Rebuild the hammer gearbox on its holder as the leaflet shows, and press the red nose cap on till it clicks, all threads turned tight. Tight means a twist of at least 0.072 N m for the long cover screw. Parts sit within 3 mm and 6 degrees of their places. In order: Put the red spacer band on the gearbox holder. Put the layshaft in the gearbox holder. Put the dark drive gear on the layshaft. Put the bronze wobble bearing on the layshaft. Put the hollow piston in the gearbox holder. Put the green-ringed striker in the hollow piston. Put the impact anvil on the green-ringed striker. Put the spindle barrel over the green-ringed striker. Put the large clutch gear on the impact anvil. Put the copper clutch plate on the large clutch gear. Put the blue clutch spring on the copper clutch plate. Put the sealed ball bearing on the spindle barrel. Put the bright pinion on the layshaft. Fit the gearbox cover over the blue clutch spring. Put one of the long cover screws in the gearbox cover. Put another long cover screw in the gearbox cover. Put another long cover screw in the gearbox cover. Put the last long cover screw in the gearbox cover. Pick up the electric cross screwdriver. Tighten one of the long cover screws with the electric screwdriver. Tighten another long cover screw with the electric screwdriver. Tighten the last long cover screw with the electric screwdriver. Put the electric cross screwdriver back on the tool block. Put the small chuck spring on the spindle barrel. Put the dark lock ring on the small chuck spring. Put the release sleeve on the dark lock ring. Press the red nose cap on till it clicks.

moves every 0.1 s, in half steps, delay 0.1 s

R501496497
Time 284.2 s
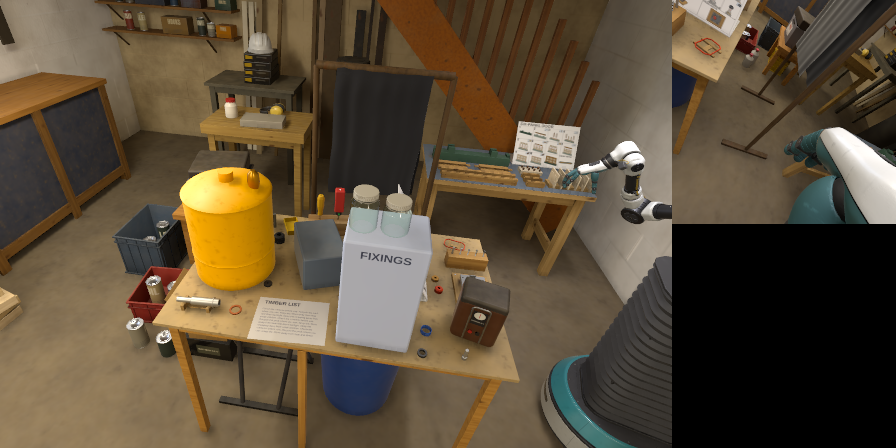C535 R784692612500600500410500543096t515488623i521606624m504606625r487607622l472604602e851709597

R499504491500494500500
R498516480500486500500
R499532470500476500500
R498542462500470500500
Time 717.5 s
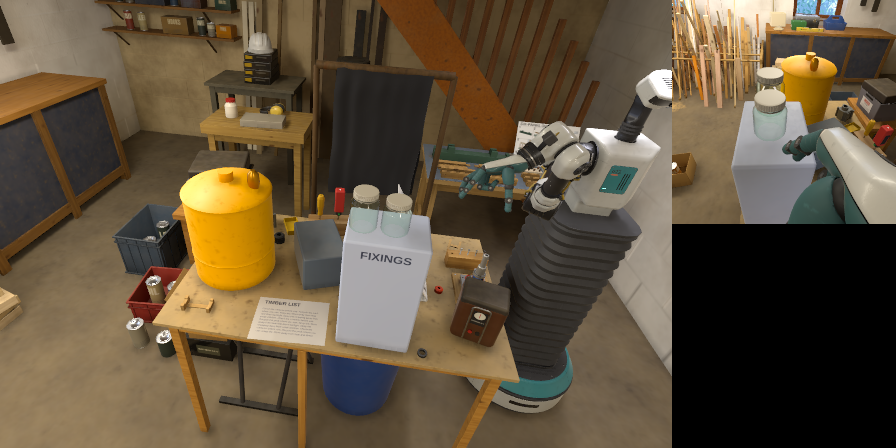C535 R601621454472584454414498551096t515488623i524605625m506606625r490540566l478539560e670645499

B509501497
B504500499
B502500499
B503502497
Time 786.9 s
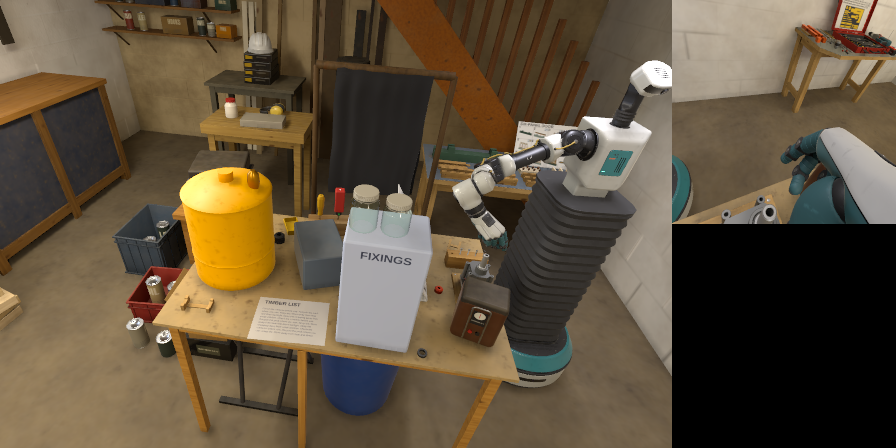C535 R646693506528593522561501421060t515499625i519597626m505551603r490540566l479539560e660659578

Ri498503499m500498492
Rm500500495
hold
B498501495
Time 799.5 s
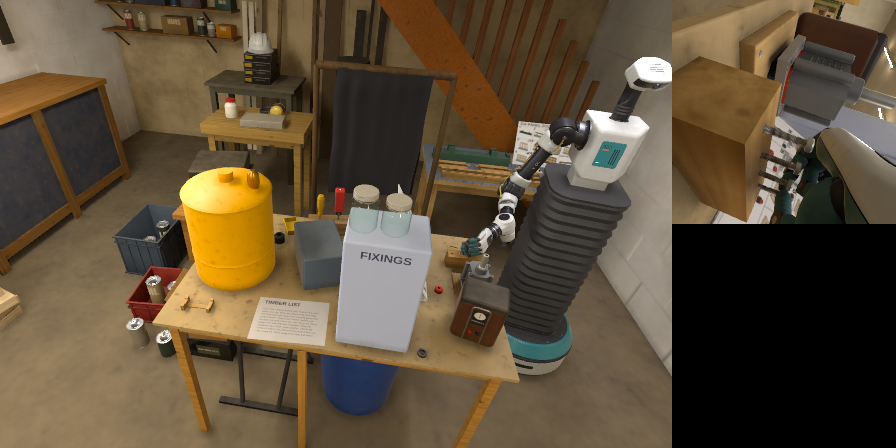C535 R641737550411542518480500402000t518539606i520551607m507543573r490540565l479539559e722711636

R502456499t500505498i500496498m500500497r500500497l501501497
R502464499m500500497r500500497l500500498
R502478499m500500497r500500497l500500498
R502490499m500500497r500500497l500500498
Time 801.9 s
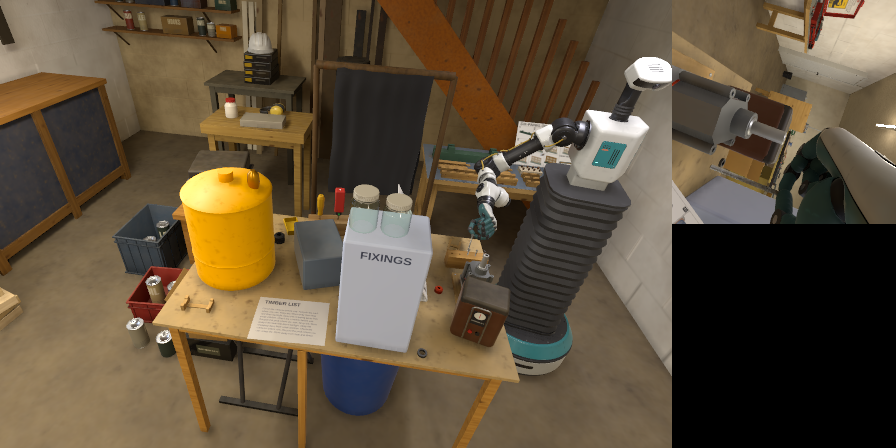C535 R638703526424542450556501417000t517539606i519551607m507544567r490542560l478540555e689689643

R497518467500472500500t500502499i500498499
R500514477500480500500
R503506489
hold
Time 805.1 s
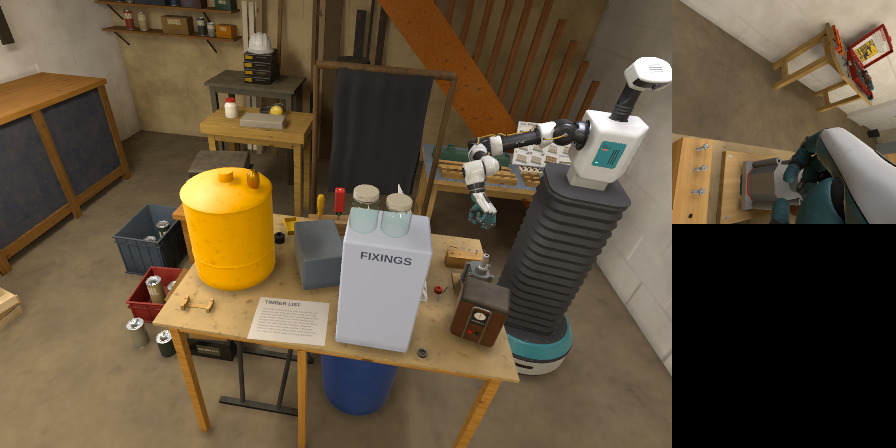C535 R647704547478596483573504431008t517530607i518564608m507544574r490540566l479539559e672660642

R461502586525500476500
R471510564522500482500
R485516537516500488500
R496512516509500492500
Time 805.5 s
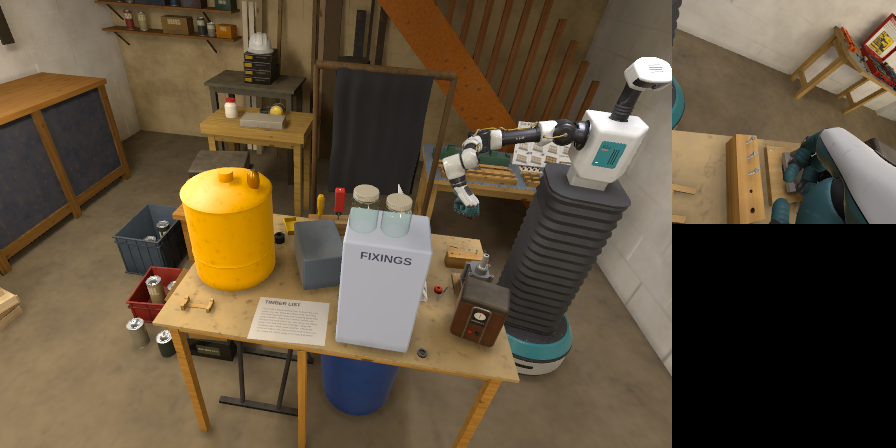C535 R639705565493600499573504432008t517530607i518564608m507544574r490540566l479539559e671655642

hold
hold
R504496500501500502500
hold
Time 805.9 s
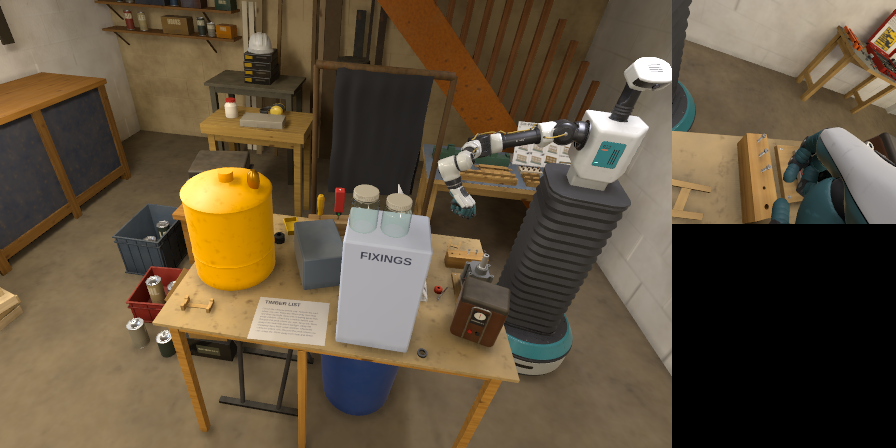C535 R639707567497600503573504432008t517530607i518564608m507544574r490540566l479539559e671658640

hold
hold
hold
B504499501
B511498502
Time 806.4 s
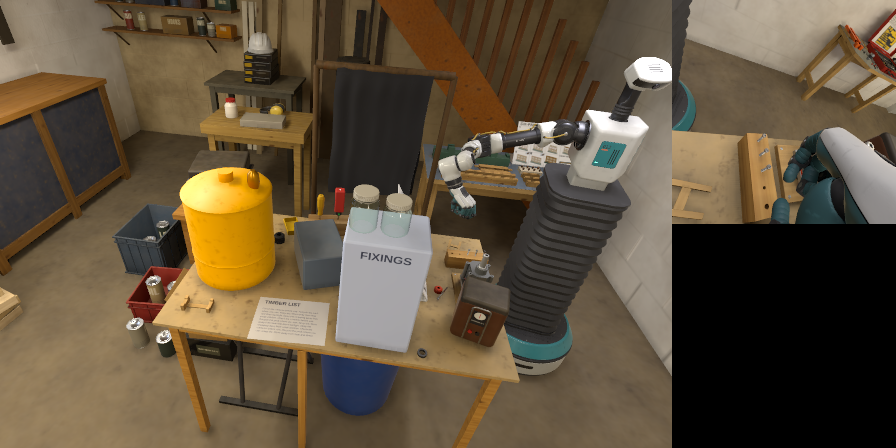C535 R639707567496600503573505432008t517530607i518564608m507544574r490540566l479539559e671659640

B519496503
B527495504
B534494505
B539492506
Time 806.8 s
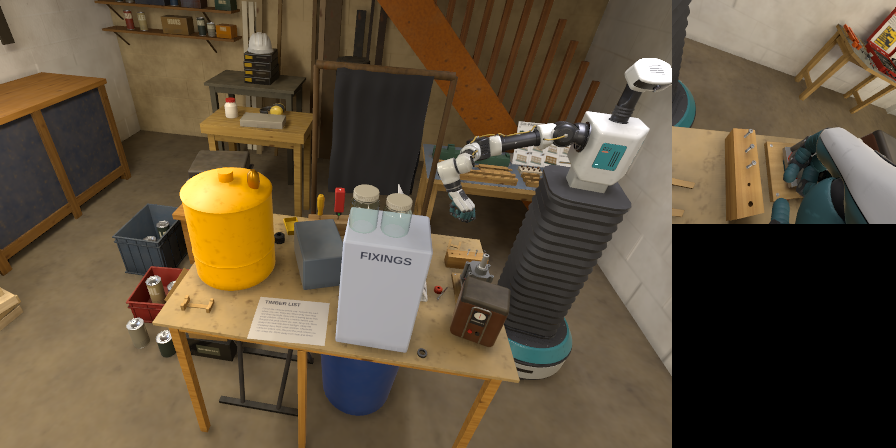C535 R634707558496600503574505433008t517530607i518564608m507544574r490540566l479539559e667659632

R502498496 B543491507
B546491508
B548491508
B548491508
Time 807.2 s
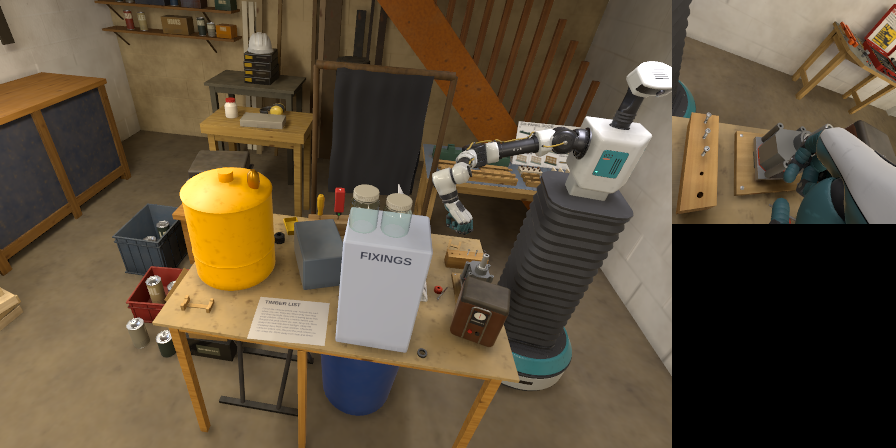C535 R626707537496600503575505435008t517530607i518564608m507544574r490540566l479539559e657659614

B548491508
B545491508
B542492507
B537493506
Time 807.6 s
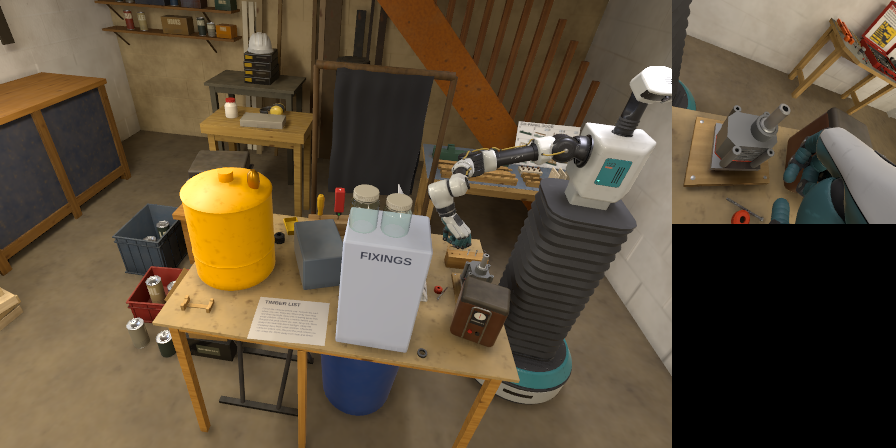C535 R617708515496600503577505436008t517530607i518564608m507544574r490540566l479539559e647659592

B531494505
B524495504
B517497503
B508498501
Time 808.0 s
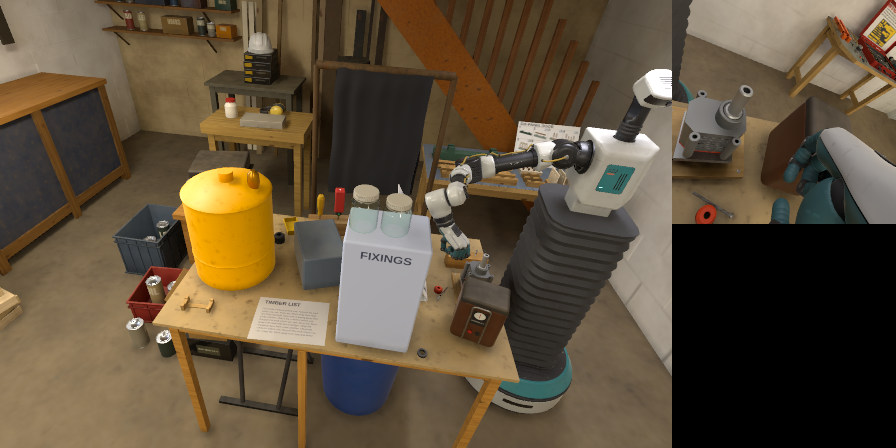C535 R612708501496600503578505437008t517530607i518564608m507544574r490540566l479539559e640658578

hold
hold
hold
hold
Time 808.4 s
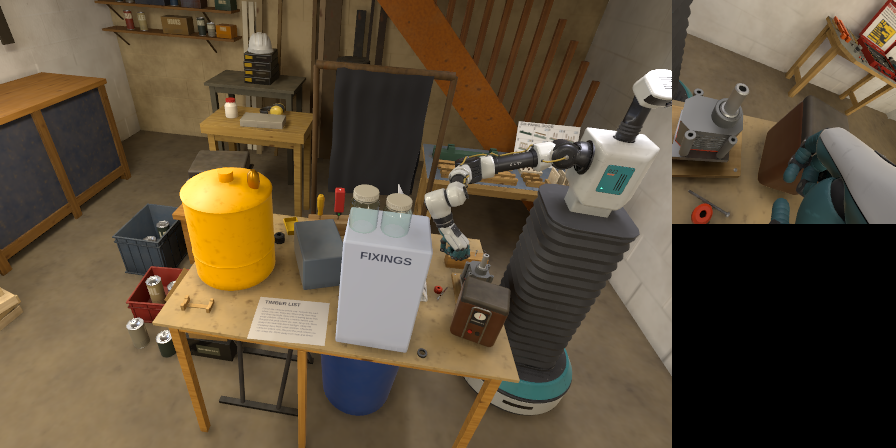C535 R612707501496600503578505438008t517530607i518564608m507544574r490540566l479539559e639658576

hold
hold
hold
hold
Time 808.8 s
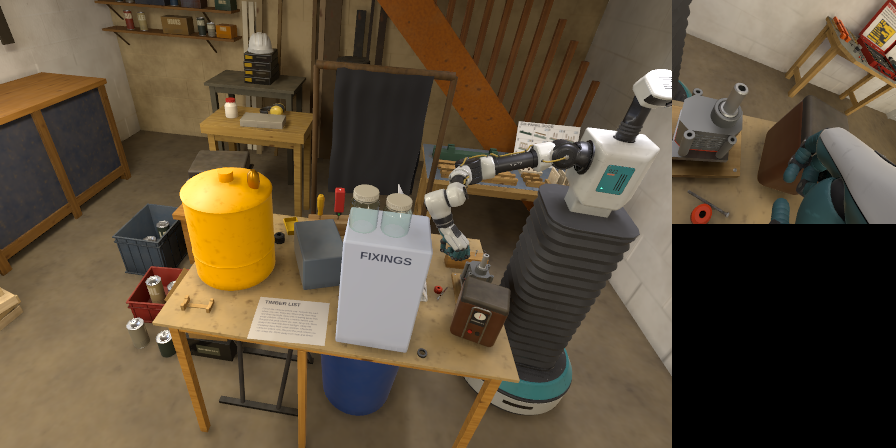C535 R612707500496600503578505437008t517530607i518564608m507544574r490540566l479539559e639659576

R504500502
R504518502
R503540501
R503566501
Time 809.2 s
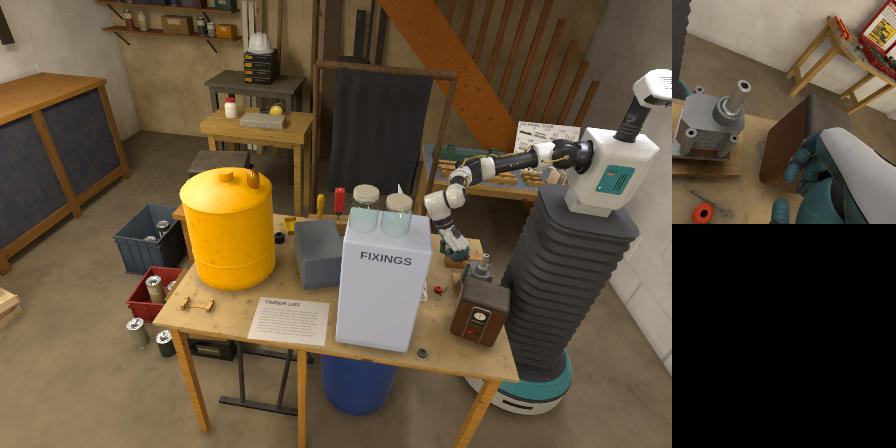C535 R612710501496600503578505437008t517530607i518564608m507544574r490540566l479539559e639660576

R502584499
R503594501
R503594501
R503592501
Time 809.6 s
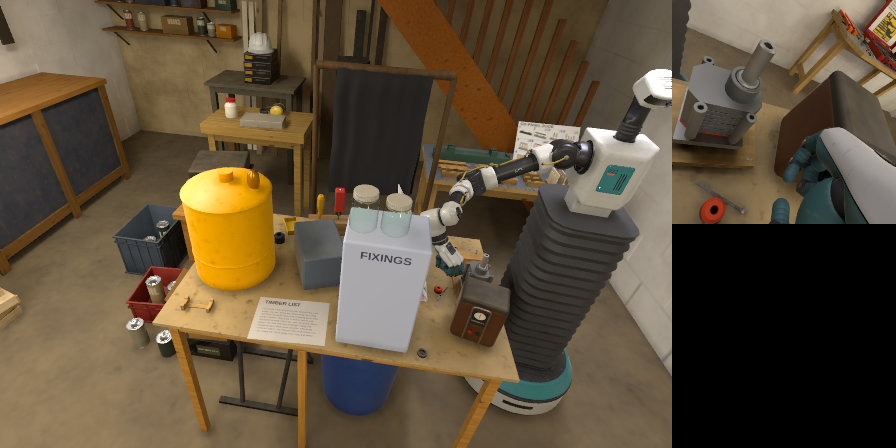C535 R612729501497600503578505437008t517530607i518564608m507544574r490540566l479539559e644671572

R503590501
R503574501
R504552502
R503524501
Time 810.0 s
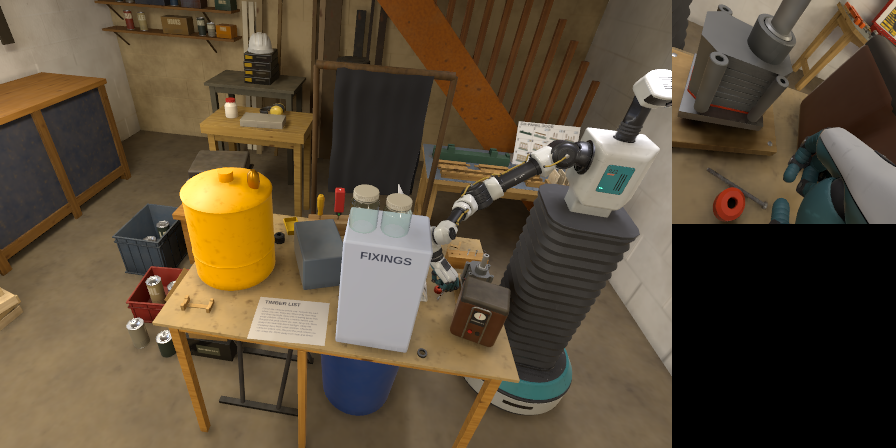C535 R612746501497600503578505437008t517530607i518564608m507544574r490540566l479539559e649681565

R503506501
R503496501
hold
hold
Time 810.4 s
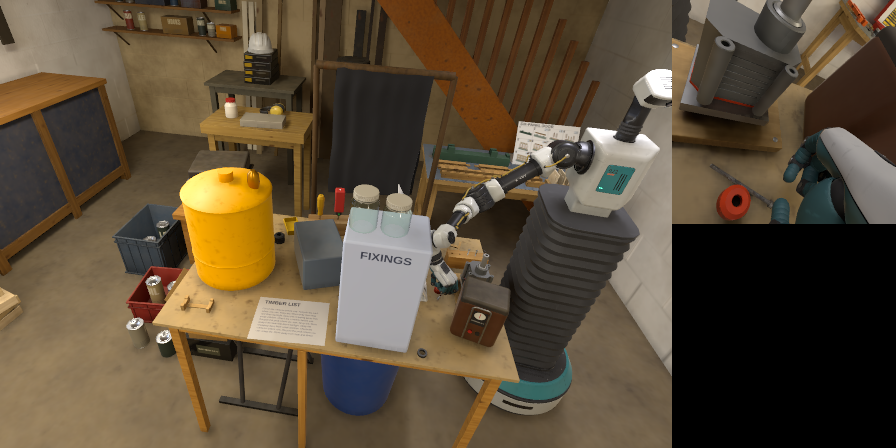C535 R612749501496600503578505438008t517530607i518564608m507544574r490540566l479539559e651682563

R503510501501502502500
R503522501
R503528501
R501524502
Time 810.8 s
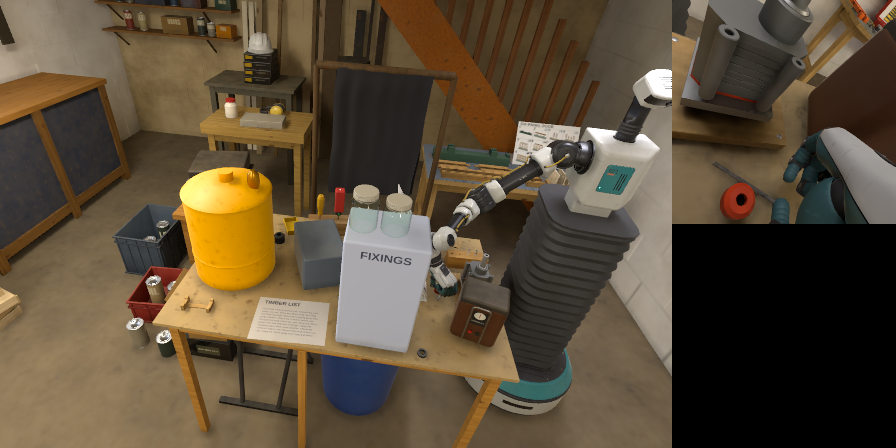C535 R612752501496600504577506437008t517530607i518564608m507544574r490540566l479539559e652683562

R503524501
R503520501
R504518500
R504516502
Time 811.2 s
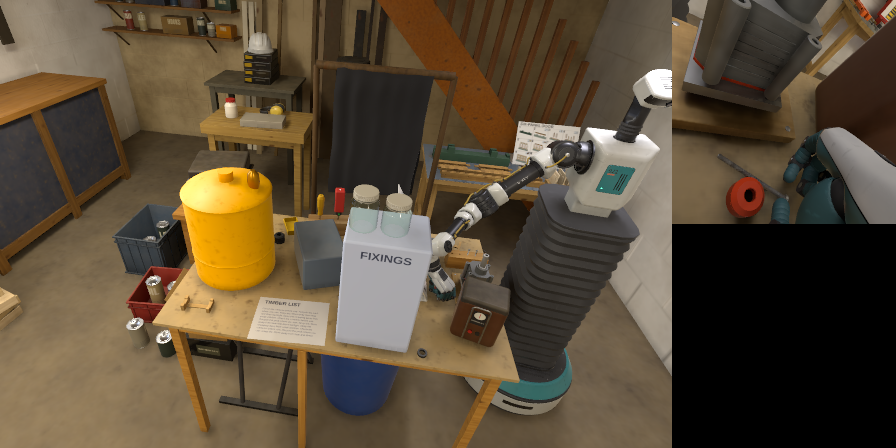C535 R611758501496600504577505437008t517530607i518564608m507544574r490540566l479539559e653685558

hold
hold
R503496501
hold
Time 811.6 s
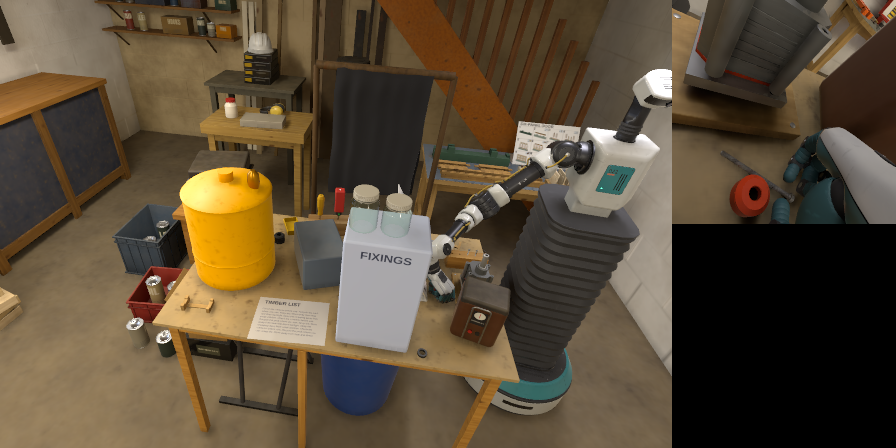C535 R611760501496600504577506437008t517530607i518564608m507544574r490540566l479539559e654685556

hold
Rt500505500i500495500
hold
R504496502i500495500
Ri500495500
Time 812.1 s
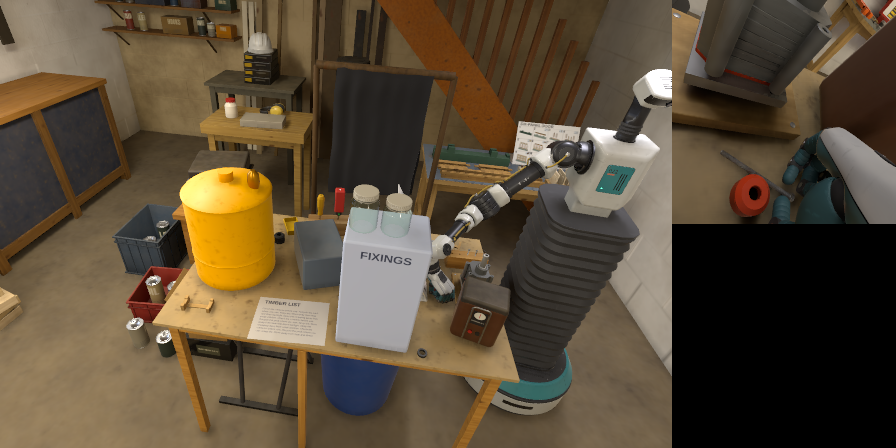C535 R611760501496600504577506437003t517534607i518560608m507543574r490540566l479539559e654685556

Rt500501500i501495500
Rt500498500i501495500
Ri500499499
Rt500502498i500497498m500500499r500500499l500501499
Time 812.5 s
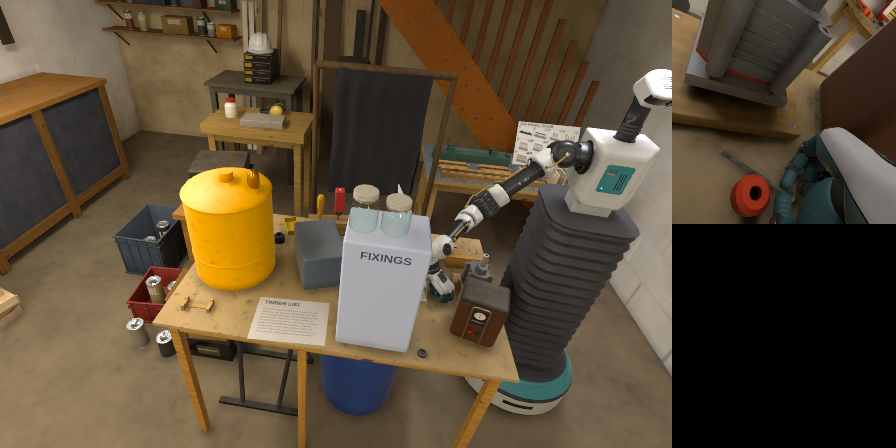C535 R611760501496600504577506437000t517535607i519554608m507543574r490540566l479539559e654685556

Rt500505500i500497500m500500501r500501500l500501500
hold
Rt500504501r500500501
Rt500500499i500499499m499500500
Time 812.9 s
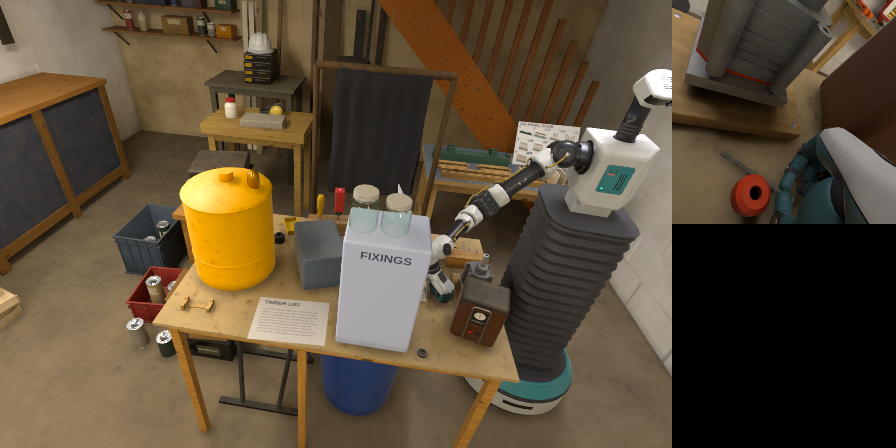C535 R611760501496600504577506437000t517538606i519552608m507543574r490541566l478539559e654685556

Rt501502498i501496497m500500497r500500498l501500498
Rr500500497
Rt501505498i501495497m500500497r500500497l501500497
Rt501506497i501494497m500500497r500500497
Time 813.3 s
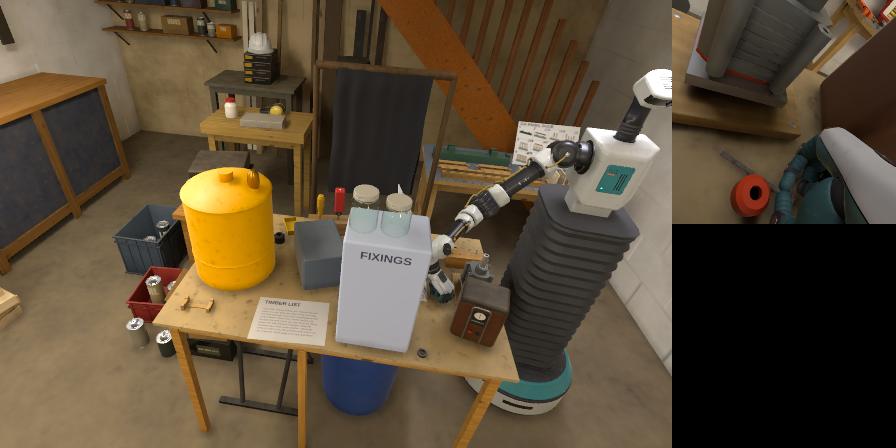C535 R611760501496600504577506437000t517537606i519552608m507543572r490540564l479540558e654685556

Rm500500497r500500497l500500498
Rm500500497r500500497l500500498
hold
Rm500500497r500500497l500501498
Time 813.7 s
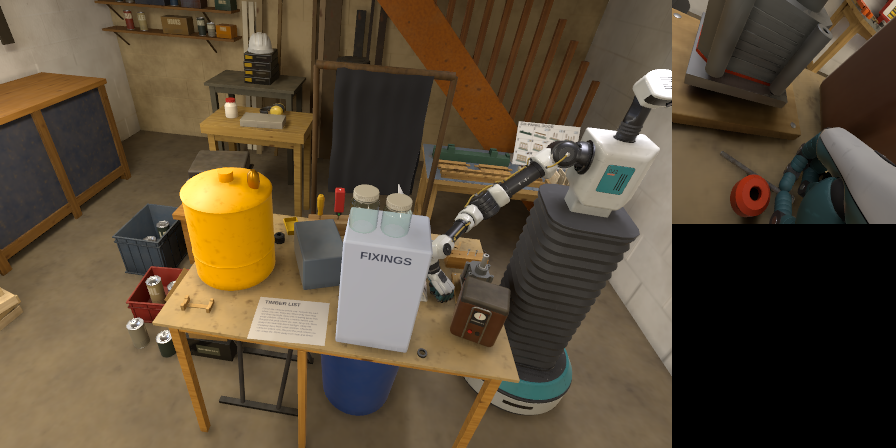C535 R612760501496600504577506437000t517537606i519551608m507544568r490540561l479540555e654685556

hold
Rm500500497r500501497l500501498
R504496502
Rm500501498l500501498
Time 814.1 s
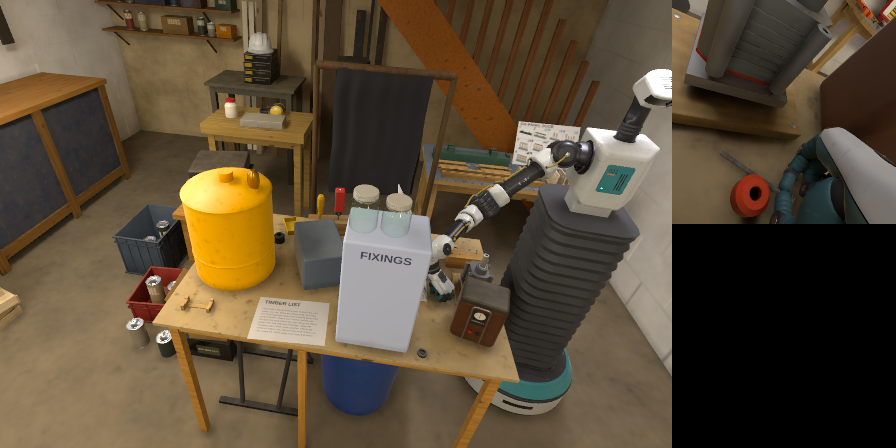C535 R612760501496600504577506437000t517537606i519551608m507544565r490541558l479541552e654685556

Rm500501498r499501499
hold
hold
R504488500r500502499
R505480501
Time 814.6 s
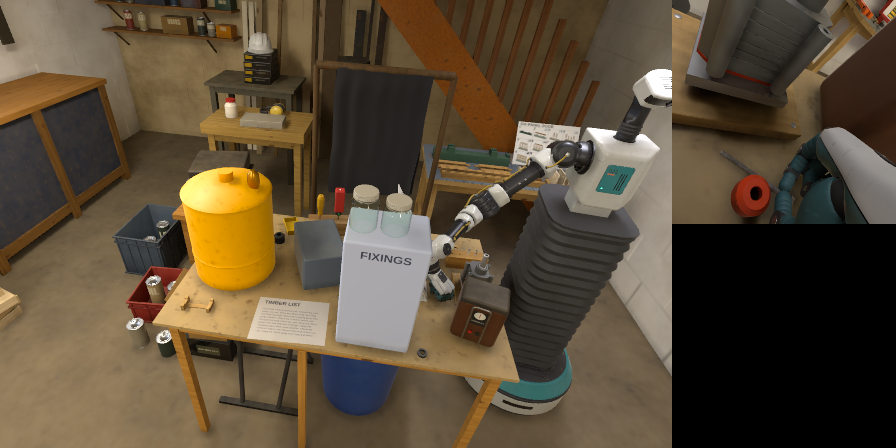C535 R612760501496600504577506437000t517537606i519551608m507545563r490542556l478542551e654685556

R504476502
R503476501
R503476501
R503476501
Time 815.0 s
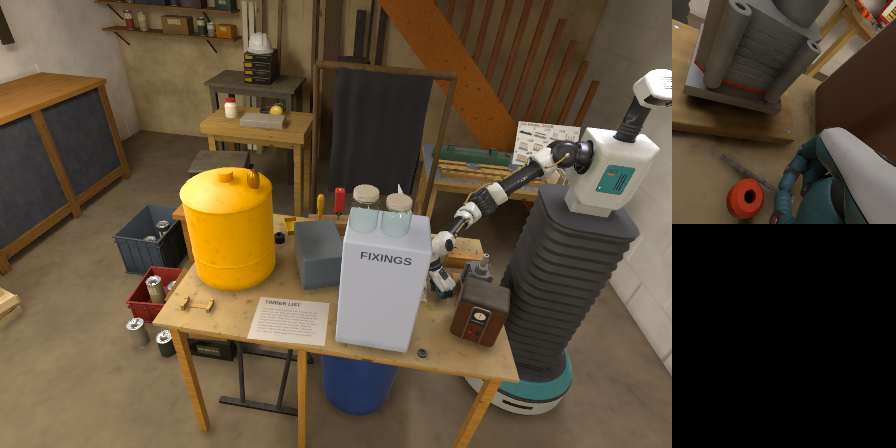C535 R612756501495600504577506437000t518538606i519551608m507545563r490543556l478542551e653685559

R503478501
R503478501
R503476501
R503478501
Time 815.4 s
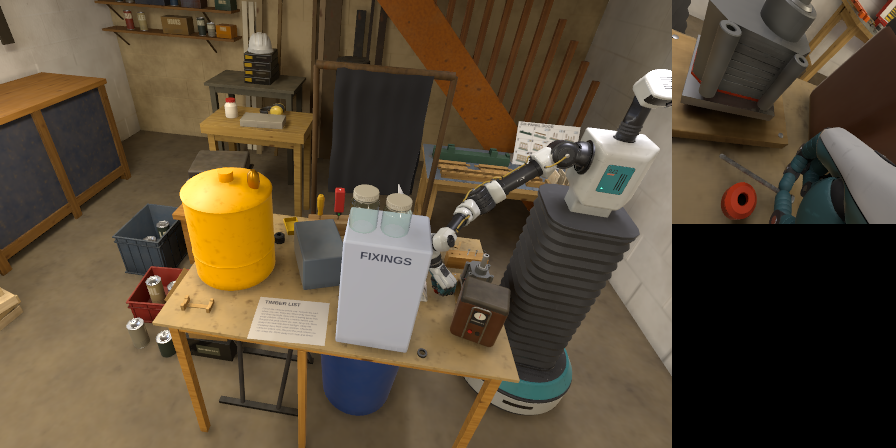C535 R612752501496600504577506437000t518538606i519551608m507545563r490543556l478542551e652684562

R503484501
hold
hold
hold
R503474501
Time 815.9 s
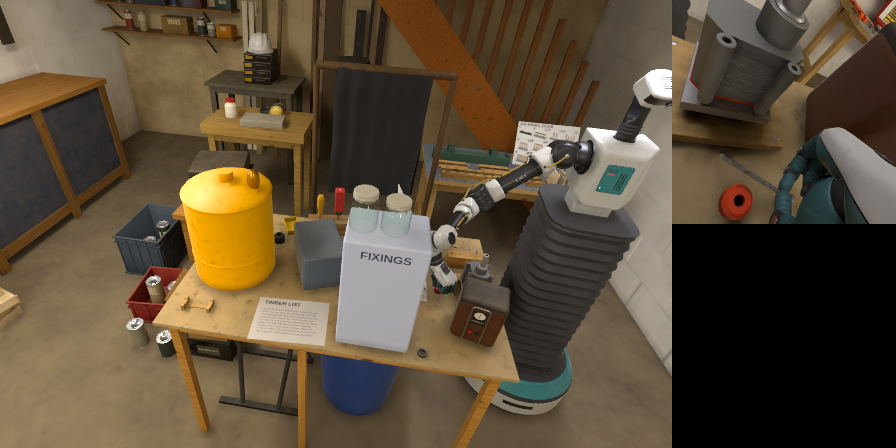C535 R612750501496600504577506437000t518538606i519551608m507545563r490543556l478542551e651683563

R503448501
R502422503
R504404502
R503394501
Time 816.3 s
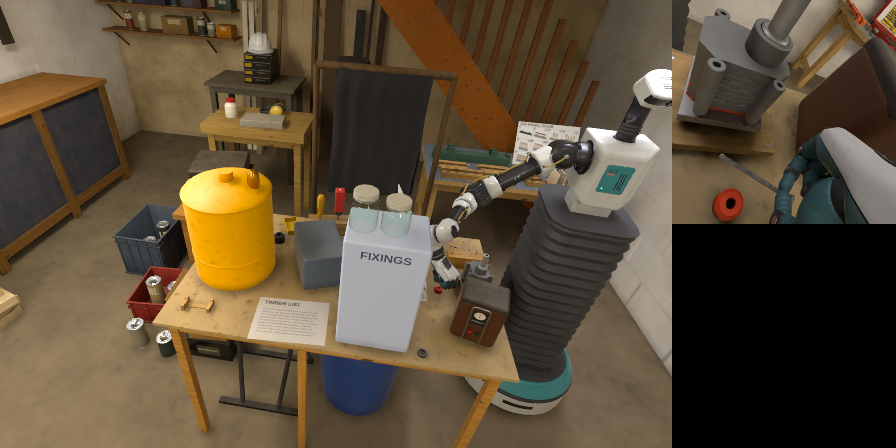C535 R612741501495600504577506437000t518538606i519551608m507545563r490543556l478542551e648679568

R503394501t499505498i501494496
R503396501
R503402501
R503416501
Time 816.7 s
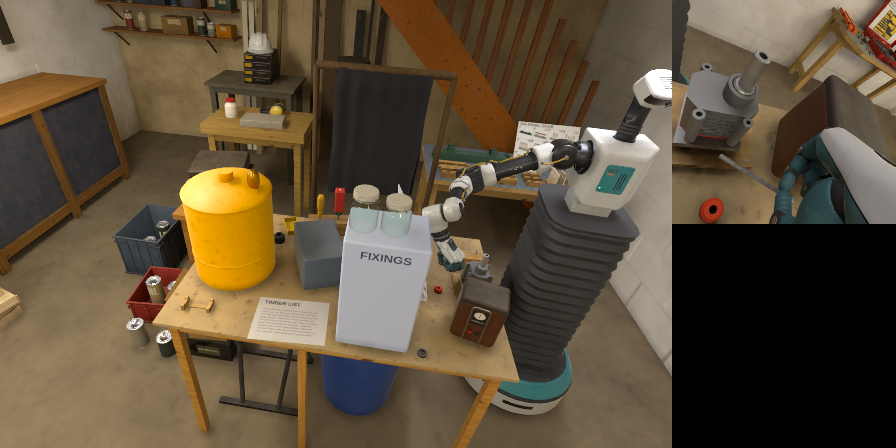C535 R612720501495600504577506437000t518538606i519551608m507545563r490543556l478542551e642666575

R503438501
R503464501
hold
hold
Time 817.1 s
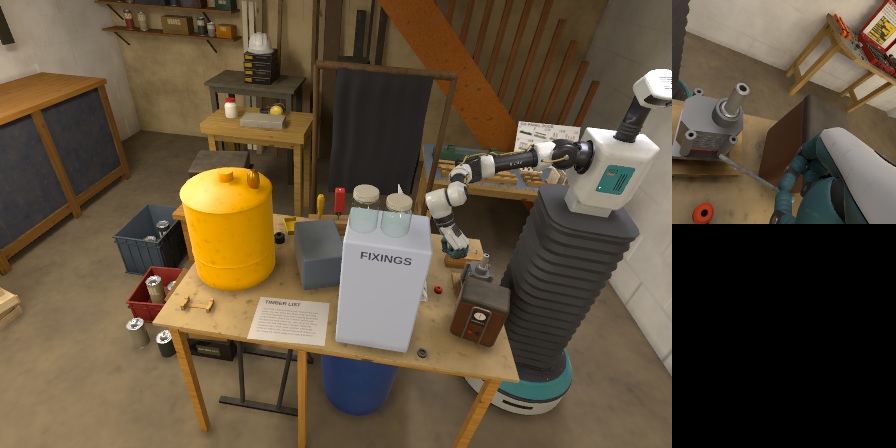C535 R612707501495600504577506437000t518538606i519551608m507545563r490543556l478542551e639657577

hold
hold
hold
B495500501
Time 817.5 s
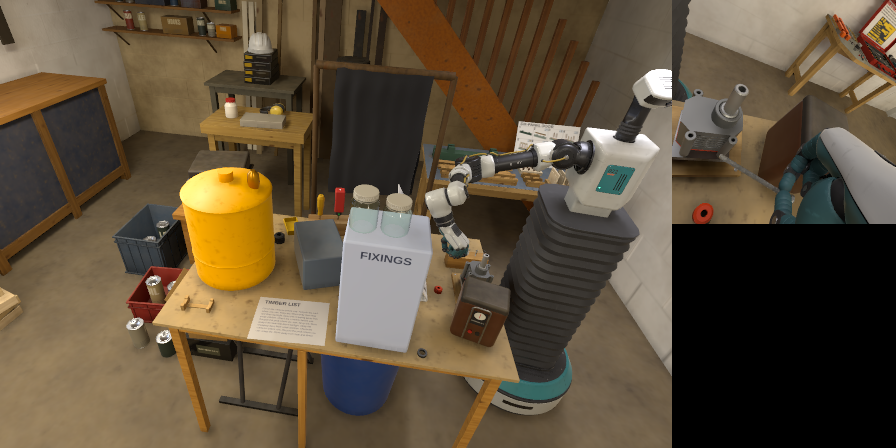C535 R612707501496600504577506437000t518538606i519551608m507545563r490543556l478542551e639657577

B486500503
B476499505
B467499506
B457498508
